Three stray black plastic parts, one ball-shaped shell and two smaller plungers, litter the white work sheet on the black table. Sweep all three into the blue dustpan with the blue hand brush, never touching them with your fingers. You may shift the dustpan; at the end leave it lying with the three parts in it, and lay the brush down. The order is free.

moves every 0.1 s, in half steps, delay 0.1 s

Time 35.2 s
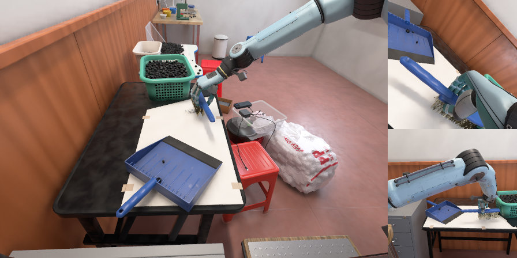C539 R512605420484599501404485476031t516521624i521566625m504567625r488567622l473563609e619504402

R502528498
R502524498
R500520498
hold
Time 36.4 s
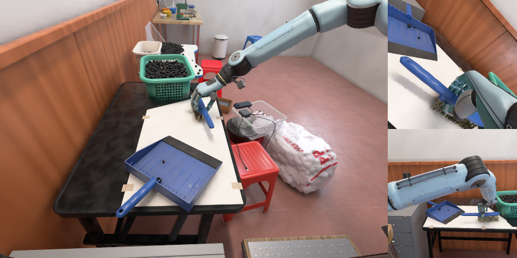C539 R512611420484599502404485476031t516521624i521566625m504567625r488567622l473563609e619509404

Rt500499500i500501500m500501500r500501500l500501500
hold
Rt499501500i500501500m500501500r500502500l500502500
Rt499500500i500501500m500501500r500502500l500502500
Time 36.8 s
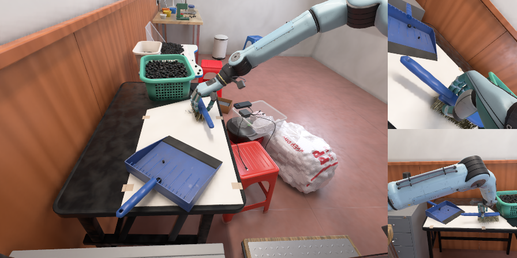C539 R512611420484599502404485476035t516518625i521568626m504568625r488568622l473564609e619509404

Rt500496500i500505500m500506500r500505500l500505500
Rt500494500i500510500m500509500r500508500l500510500
Ri500510500m500510500r500510500l500514500
Rt499498500l500513500
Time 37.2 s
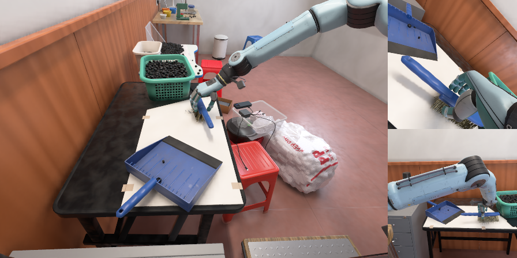C539 R512611420484599502404485476049t516513625i521577626m504577626r488577622l472575610e619509404

hold
hold
Rt500501500
hold
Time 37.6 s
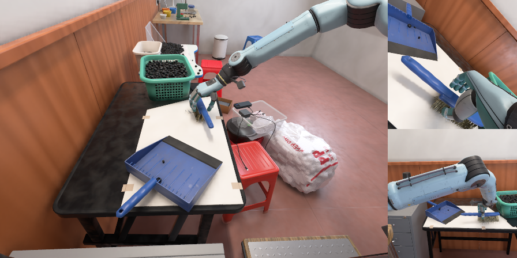C539 R512611420484599502404485476052t515513625i521580626m504580626r488580622l472582609e619509404

hold
hold
hold
hold
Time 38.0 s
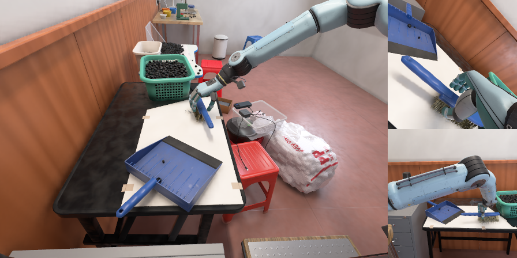C539 R512611420484599502404485476051t515514625i521580626m504580626r488580622l472582609e619509404

R502496498
hold
hold
hold
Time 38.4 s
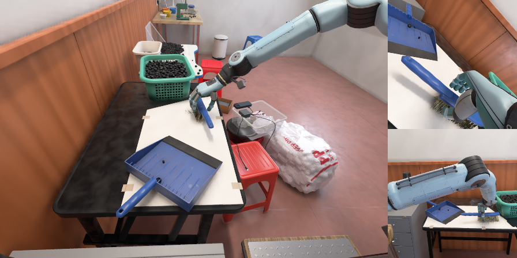C539 R512611420484599502404485476051t515514625i521580626m504580626r488580622l472582609e619509404

hold
hold
hold
hold
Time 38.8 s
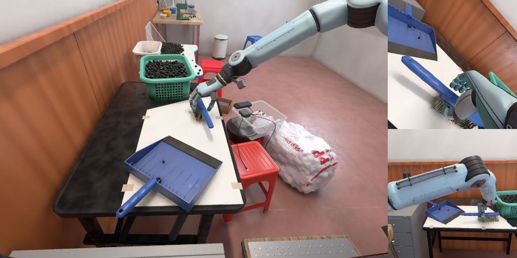C539 R512611420484599502404485476051t515514625i521580626m504580626r488580622l472582609e619509404

hold
hold
hold
hold
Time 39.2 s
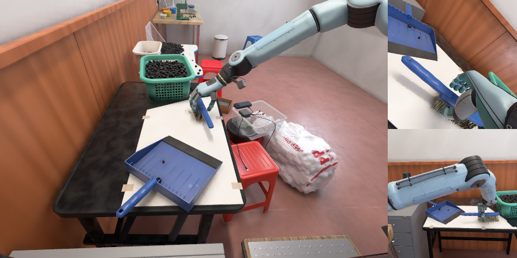C539 R512611420484599502404485476051t515514625i521580626m504580626r488580622l472582609e619509404

hold
hold
hold
hold
